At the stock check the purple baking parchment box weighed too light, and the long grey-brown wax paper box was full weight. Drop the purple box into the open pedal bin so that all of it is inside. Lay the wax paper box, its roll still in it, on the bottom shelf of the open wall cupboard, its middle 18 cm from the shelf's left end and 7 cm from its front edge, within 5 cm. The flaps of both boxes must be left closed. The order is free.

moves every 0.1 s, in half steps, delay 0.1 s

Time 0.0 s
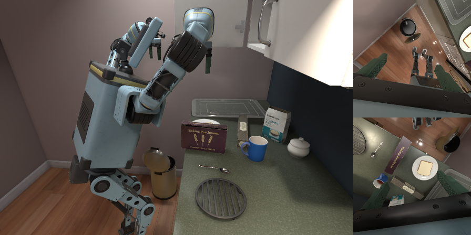C525 R528547472500600501446499584110e509517402 L464546582501600499554499416110e400529603

hold
R502506499500502500500
R503512497500506500500
R503528492500514500500
R505546487500522500500
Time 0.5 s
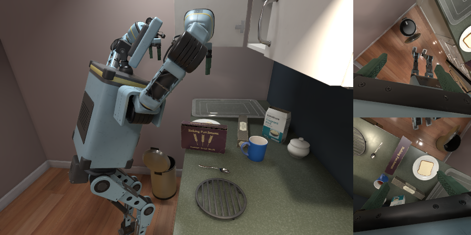C525 R528550471500600501450499587110e510518400 L464546582501600499554499416110e400529603

R508564479500528500500
R510576474500534500497
R511582471500536500500
R512586468500538500500
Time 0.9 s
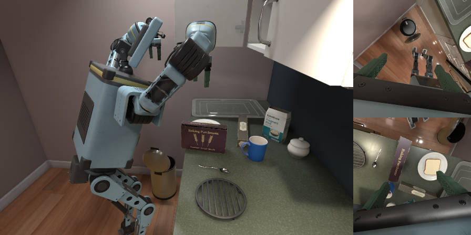C525 R530566466500600501472499596107e511524393 L464546582501600499554499416110e400529603

R511588467500538500500
R511586467500538500497
R511584467499536498500
R511584467499536498500
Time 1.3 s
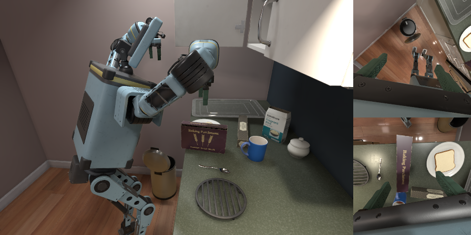C525 R532585459500600500500500600104e513532385 L464546582501600499554499416110e400529603

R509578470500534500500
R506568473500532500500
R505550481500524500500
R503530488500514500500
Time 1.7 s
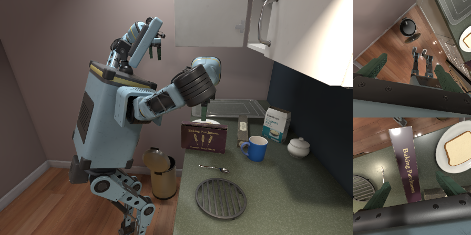C525 R534599454500600500523500597104e514540379 L464546582501600499554499416110e400529603

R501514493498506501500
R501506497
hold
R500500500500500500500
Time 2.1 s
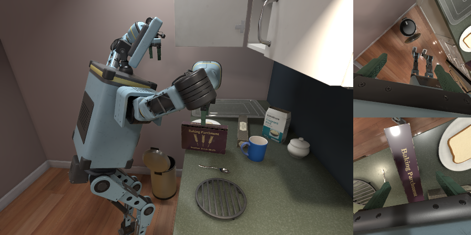C525 R534601453500600500526500597104e514540379 L464546582501600499554499416110e400529603

hold
hold
R504500485
R507504466502498499497
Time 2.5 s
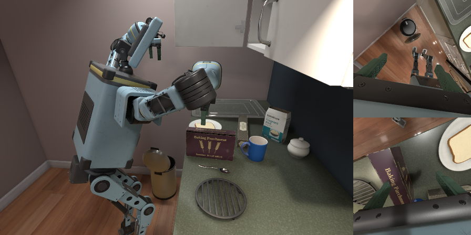C525 R534601452500600500526500597104e514542378 L464546582501600499554499416110e400529603

R512512444502496499500
R515526434500496500491
R511552451
R505576476497498499488
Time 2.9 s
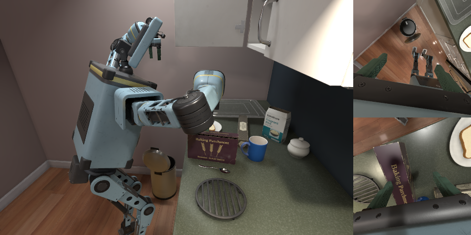C525 R536607440500600501523499597092e512559367 L464546582501600500554499416110e400529603

R503588492
R503612501503498501487
R509502500504500498500 L511500500
R511502504508500499511
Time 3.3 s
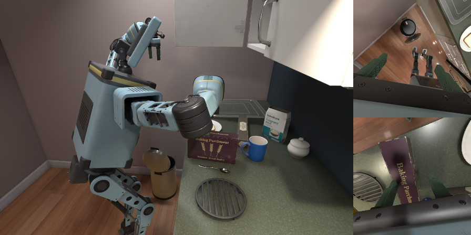C525 R536609438500600495523505597068e512557368 L464547582501600499554499416110e400529603

hold
hold
hold
hold
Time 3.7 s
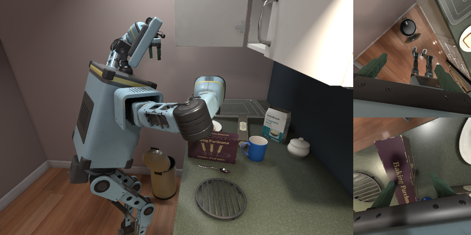C525 R537609439501600498523502597080e512559367 L464546582501600499554499416110e400529602

R501502502
R501498502
R500496500502500499508
R500488500
R499480498500502500522
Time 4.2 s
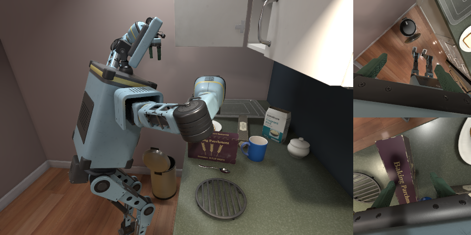C525 R537608439501600498523501597087e512560367 L464546582500600499554499416110e400529603

R503482483502504499500
R507492466503506501500
R509522465503506501500
R507552477502504499489 L501500497
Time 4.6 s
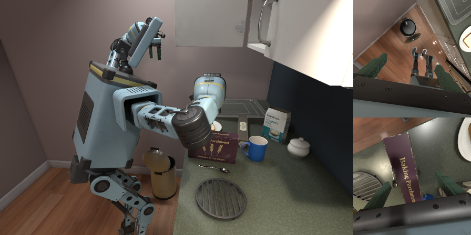C525 R538606434501600500526500597102e512572364 L464546582501600499554499416110e400529603

R502570490500502500500e499598498
R499576498500500500481e490568498
R500570500e486538493
R500560500498500501489e492524497
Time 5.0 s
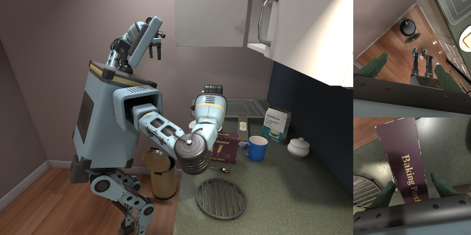C525 R538621432500600501527499596073e510589363 L464546582501600499554499416110e400528603

R502540499e494514496
R500526500500500500500e494512496
R500512500
hold
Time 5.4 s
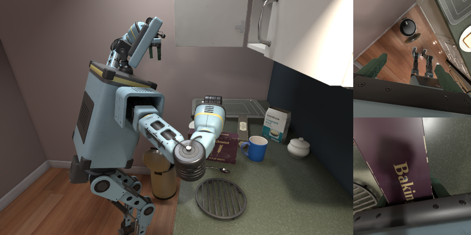C525 R538629432500600500527500596066e509591363 L464546582501600499554499416110e400529603

hold
hold
R500500500500500500497
hold
R500500500500500500497
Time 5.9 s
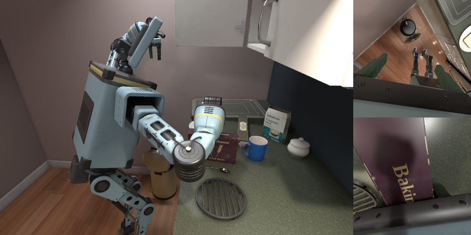C525 R538629432500600500527500596063e509591363 L464546582501600499554499416110e400529603

hold
R500500500500500500497
hold
R500500500500500500497
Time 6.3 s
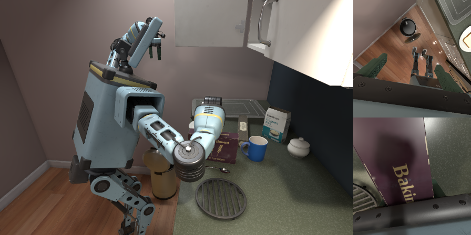C525 R538629432500600500527499596057e509591363 L464546582501600499554499416110e400529603

hold
R500500500500500500497
hold
R500500500500500500497
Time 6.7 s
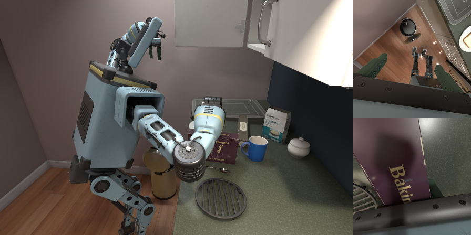C525 R538629432500600500527499596051e509591363 L464546582501600499554499416110e400529603

hold
R500500500500500500497
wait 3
R500486500
R500470500
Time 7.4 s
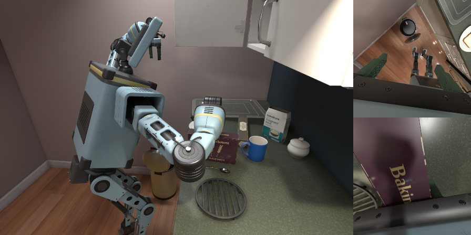C525 R538629432500600500527499596049e509591363 L464546582501600499554499416110e400529603

R500446500
R498430501
R498436501
R500456500
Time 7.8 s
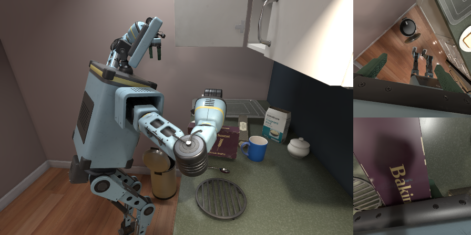C525 R538617432501600500527499596049e511583363 L464546582501600500554499416110e400529603

R500478500
hold
hold
hold
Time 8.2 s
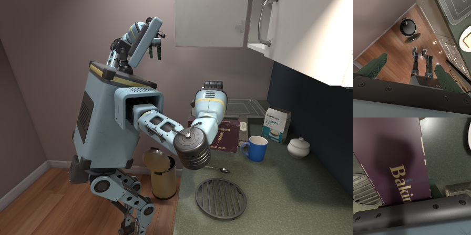C525 R538613432500600500527499596049e512580364 L464546582500600499554499416110e400529603

R498498505501502502500 L502502495499504498500
R494496511502502504500 L506504489500508496500
R487494521503504507500 L513508479500514491500
R481492532504506509500 L518512470500518485500
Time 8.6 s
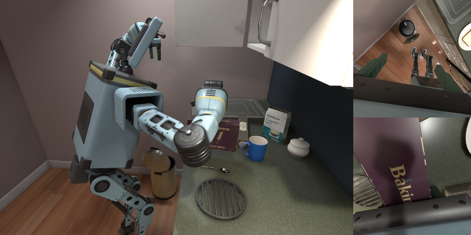C525 R537612435498600502529499596049e512576364 L465547580504600499549498413110e400529603

R478488545505508511500 L522516462498524481500
R472484556507508512500 L526518456497530479500e510520513
R467482565509510516500 L528518455497532479500e513522514
R467480569512512517500 L529518452499530478497
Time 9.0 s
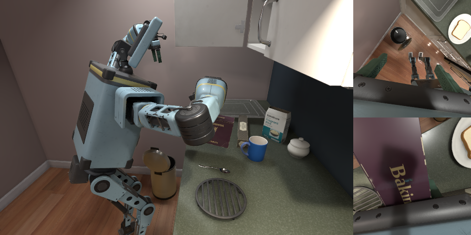C525 R531609446489599507535498594049e514558369 L471551571518598496529491405110e402533605

R467478574512514517500 L528516450499530478500
R467478574512512517500 L526518451497532479496e518528516
R468476575513512519500 L525518452497532477500e519532518
R470476577513512519500 L525520454497530477500e512524512
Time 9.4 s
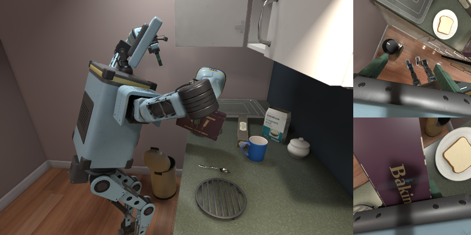C525 R525604462478596516544495590049e517544379 L476555560532594489505487401105e405538608

R470478575512512517500 L524518450497530477500
R469478573512512517500 L523518448497530477497
R469476573513512519500 L521518449497530479500
R471476574511512519500 L522518451499530478500
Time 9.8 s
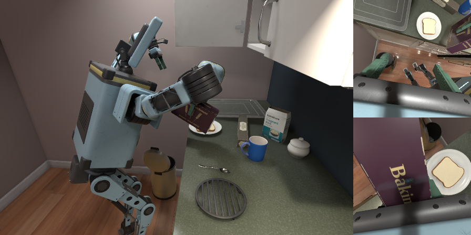C525 R518599478468591526553494585049e521537389 L481558549543588479481486403102e407542610

R471476574511512519500 L522518451498532477500
R470478575511512519500 L519516450497532477500e510518507
R470478575510512517500 L518514453497530477500
R471478572510512517500 L517514453497530477497
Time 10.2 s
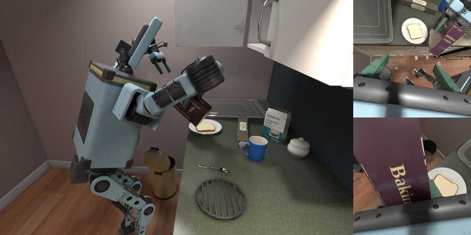C525 R513595494458584536561496579049e524534400 L485562539551579467457490410102e410545611

R473478569507512516500 L517512455497530479500
R475480561506510515500 L516510458497530479500
R481484550507508512500 L514506463497528479500
R486488537506506508500 L510504469497522484500
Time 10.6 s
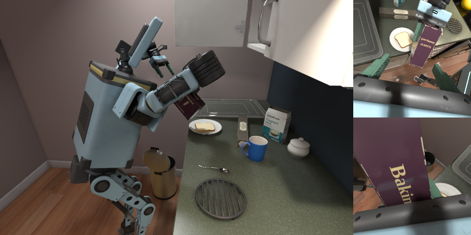C525 R508591507453577543567499575049e526532409 L489564530554570454438497422099e415551612

R490490526505506507500 L506502480498516490500
R495494518502504505500 L504502489499510494500
L502502495
R499498503 L501500497
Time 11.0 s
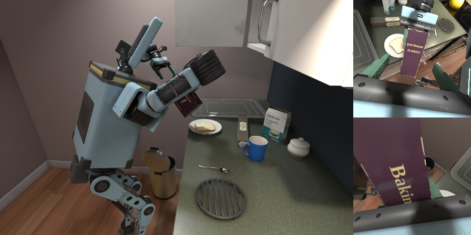C525 R507589511451574546569500573049e527532411 L490565527554567449431500427099e417553612

hold
hold
L507506495499500498497
L515516489e513498494
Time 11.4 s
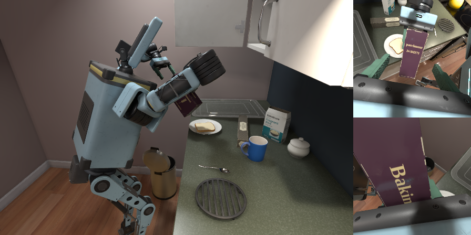C525 R506589511451574546569500573049e527532411 L490565526554567449431500427096e417553612

L525530478500500500497e526498491
L536538469e540500487
L541546464498500501497
L539544465
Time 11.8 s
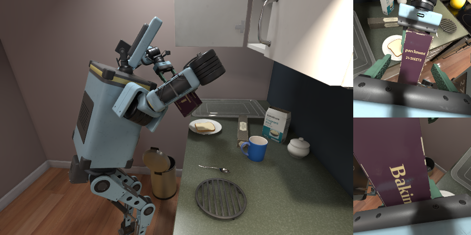C525 R506589511451574546569500573049e527531411 L497573520554567449431500427090e425554609

L533538470500500500497
L526530475
L517522484499500498497
L509514491
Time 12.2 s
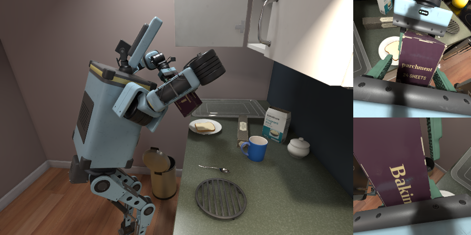C525 R506589511451574546569500573049e527531411 L503579515554566449431500427084e432556606

L503506497500500500497
hold
L500500500500500500497
hold
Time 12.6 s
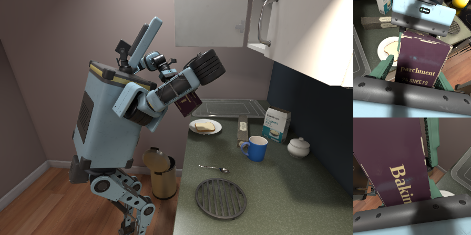C525 R506589511451574546569500573049e527531411 L504580514554566448431500427078e433556606

L500498500500500500497
L500498500
L500500500500500500497
hold
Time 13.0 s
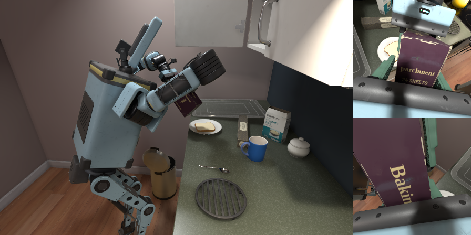C525 R506589511451574546569500573049e527532411 L504580514554566448431500427072e433556606

L500500500500500500497
hold
L500500500500500500497
hold
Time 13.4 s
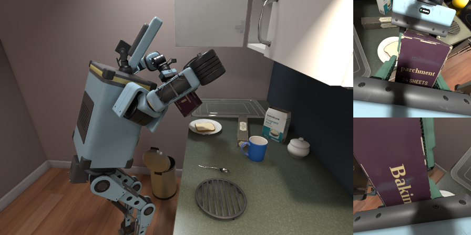C525 R506589511451574546569500573049e527532411 L504580514554566448431500427066e433556606

L500500500500500500497
hold
L500500500500500500497
hold
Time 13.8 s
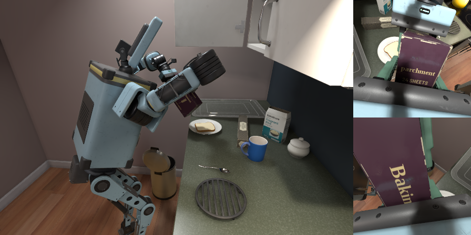C525 R506589511451574546569500573049e527532411 L504580514554566448431500427060e433556606

L500500500500500500497
hold
L500500500500500500497
hold
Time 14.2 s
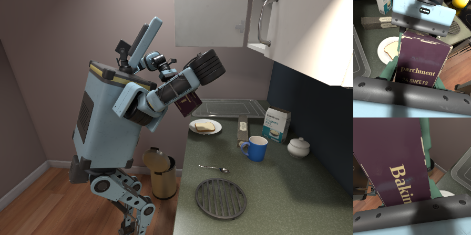C525 R506589511451574546569500573049e527532411 L504580514554566448431500427054e433556606

L500500500500500500497
hold
L500500500500500500497
hold
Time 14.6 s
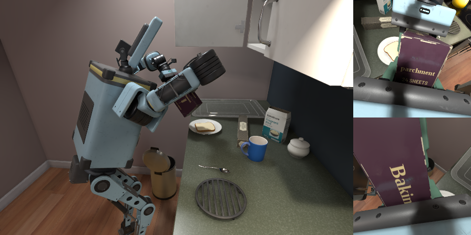C525 R506589511451574546569500573049e527531411 L504580514554566449431500427049e433556606

L500500500500500500497
R500500500500500500497
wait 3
R500500500500500500540
R500500500500500500540
R500500500500500500536
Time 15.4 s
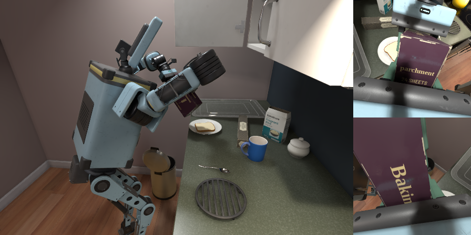C525 R506589511451574546569500572069e527531411 L504580514554566449431500427049e433556606

hold
hold
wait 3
R503496497500500500504 L492504506501500502500
R506490493 L482512514501500506500
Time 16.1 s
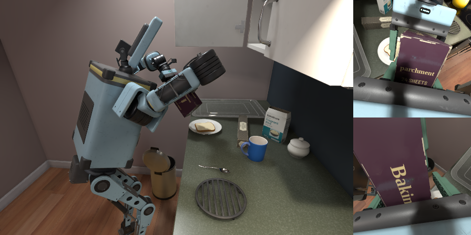C525 R506589511451574546569500572090e527532411 L504580514554567449431500427049e433556606

R511484491500502500500 L469528529500498511500e469510518
R515476489500504500500 L458542543502494514500e456512524
R521466482500504500500 L450554559504492518500e444520531
R527458477500506500500 L445564568505490522500e437524530
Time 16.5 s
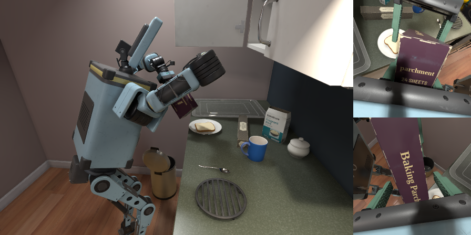C525 R509585509452574547570500571094e526531407 L496587522550572451434495425049e424559611

R534468474499508498500 L448572571507488521500
R537476475499510498500 L453574571508488518500
R540486476500510500500 L460578572510486517500
R543494479500512500500 L464580573511484515500
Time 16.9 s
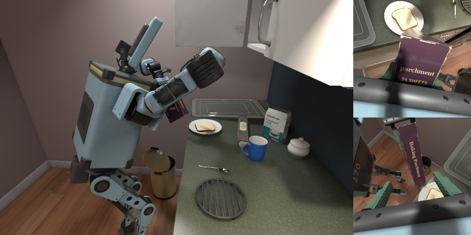C525 R516579503456575550575500567094e523532400 L486603537542581459442490419049e411566617

R548504479498516501500 L471582572513484514500e450524511
R550514480497520499500 L472584571513484514500
R553524481499520498500 L476586570512484512500
R554532483499522498500 L479590566511484510500
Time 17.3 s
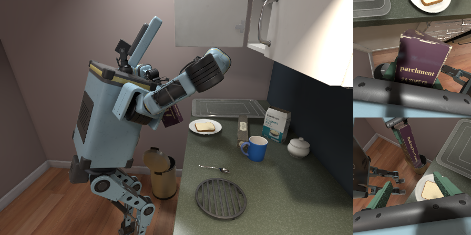C525 R526580498462575554582500557094e523534395 L480621553538588471453492412049e400573619

R554532483497522499500 L483590565511482510500
R554530483497522499500 L485592561509482511500
R555530482498522501500 L486594558509482509500e485530500
R555530482500522500500 L488594558510482509500e491526500
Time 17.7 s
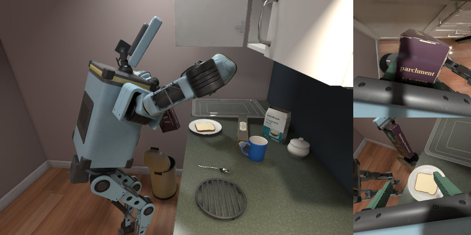C525 R538587494471576559590501543094e523538392 L476641566534592482465495407049e395580620

R553532481499522498500 L489596555509482509500e497528499
R553530481499522498500 L492596552507484510500
R555530480497522499500 L491600548506482508500
R555530482497522499500 L492598545506482508500
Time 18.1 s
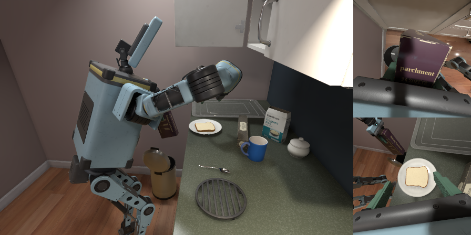C525 R549594490481576562596501528094e523541389 L474662578529595492477499403049e396587619

R554530483497522499500 L491600543504482509500
R553530481499522498500 L492602541504482509500
R555530480499522498500 L492602536504482509500e527538492
R555530480500522500500 L493602534502482510500e533538490
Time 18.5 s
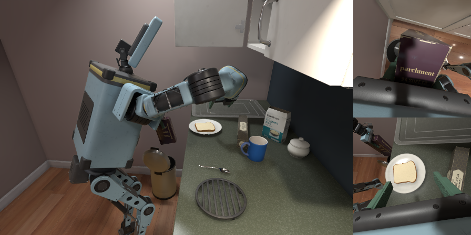C525 R561600486492577563599501512094e523542388 L473684587523597499491501400049e400596618

R555530480498522501500 L490602533500480511500e531542486
R555530480497522499500 L489604529500480511500e529548483
R555530480497522499500 L487604525500480509500e532552479
R555532480499522498500 L486604524500480509500
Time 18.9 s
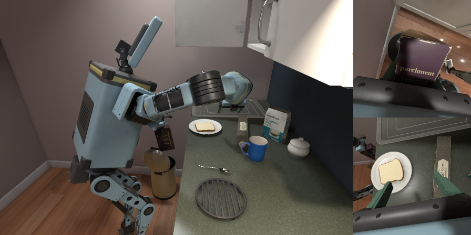C525 R573607481502578563600501495094e525544389 L471706594515599502505501400049e407606614

R553528481499522498500 L487604521498478510500
R548528481499520498500 L486606517498476510500
R545526482499518498500 L483606516496476511500
R539522485500516500500 L481602513496476511500
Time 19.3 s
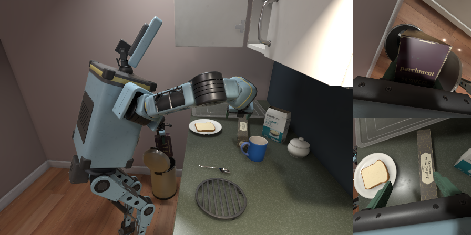C525 R583613477513578561598500480094e526545390 L467729598507600502522501402049e414620606

R532518488498514501500 L485588511497478508500
R525514491498510501500 L486570508499482507500
R515508495500508500500 L492544506500488504500
R509504496 L495522502499492503500
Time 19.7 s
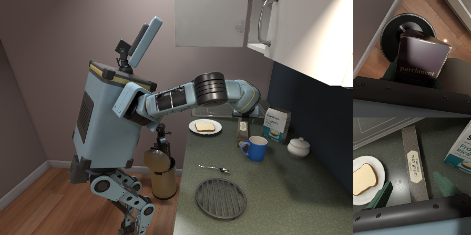C525 R590617474517579559596500471094e528546392 L464747600500600500536500407049e419631597

R505502498499502498500 L498508501
hold
hold
hold
